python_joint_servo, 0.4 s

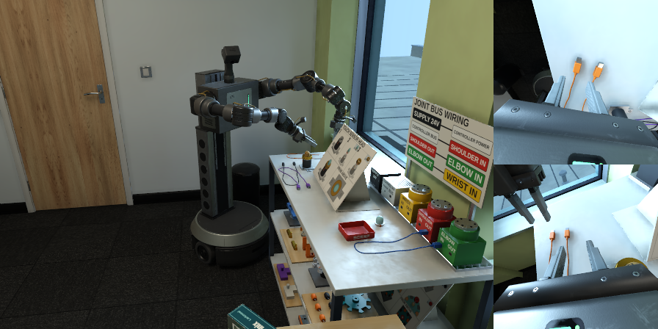R joints 92 12 -100 101 -37 -39 -56, 613 84 909, 63 53 -56, 64 -77 0, 40. L joints 107 9 -133 48 -74 47 -20, 655 238 893, -12 -8 -99, 55 -84 0, 40. Torso joints 627. Base. Camera 1694 -1616 1601, -63 68 -38, 74 68 -2
right.servo_j([1.609, 0.207, -1.741, 1.771, -0.646, -0.678, -0.980])
right.gripper.move(0.040)
left.servo_j([1.865, 0.153, -2.321, 0.834, -1.286, 0.817, -0.344])
left.gripper.move(0.040)
torso.move(0.627)
base.move(0.000, 0.000, 0.000)

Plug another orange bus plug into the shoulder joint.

right.servo_j([1.609, 0.207, -1.741, 1.770, -0.647, -0.678, -0.979])
left.servo_j([1.850, 0.161, -2.301, 0.845, -1.277, 0.788, -0.322])
base.move(0.000, 0.000, 0.001)
